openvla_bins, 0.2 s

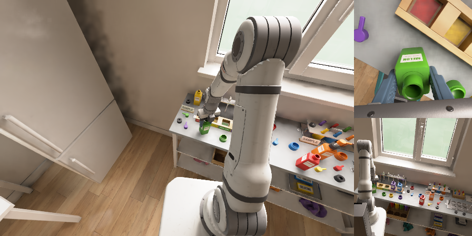R 167 34 821, 0 62 78, 96 -22 18, 46. Base. Camera 750, 0 -62 -79

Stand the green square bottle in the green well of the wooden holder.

130 121 119 128 130 130 96 128 128 128
